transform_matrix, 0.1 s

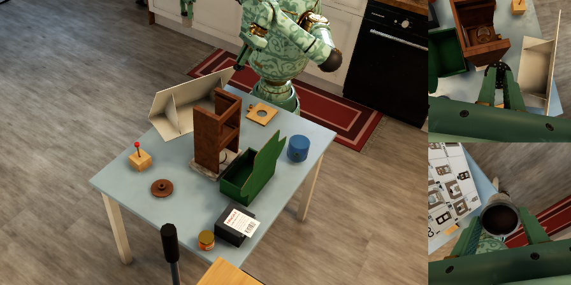R 408 -248 418, -1 0 -100, -17 -98 0, 57. L 512 227 453, 49 -11 -86, -21 -98 0, 13. Base. Camera 1482 1192 1402, -46 -53 -72, -76 65 1
right matrix: 0.985 -0.173 -0.013 0.408 -0.173 -0.985 0.000 -0.248 -0.013 0.003 -1.000 0.418; gripper: 0.057
left matrix: 0.843 -0.215 0.494 0.512 -0.183 -0.977 -0.113 0.227 0.506 0.005 -0.862 0.453; gripper: 0.013
base: 0.000 0.000 0.000

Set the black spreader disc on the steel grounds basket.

right matrix: 0.985 -0.173 -0.013 0.408 -0.173 -0.985 0.000 -0.248 -0.013 0.002 -1.000 0.418; gripper: 0.047
left matrix: 0.843 -0.215 0.494 0.512 -0.183 -0.977 -0.112 0.227 0.506 0.004 -0.862 0.454; gripper: 0.000
base: -0.005 -0.014 0.029
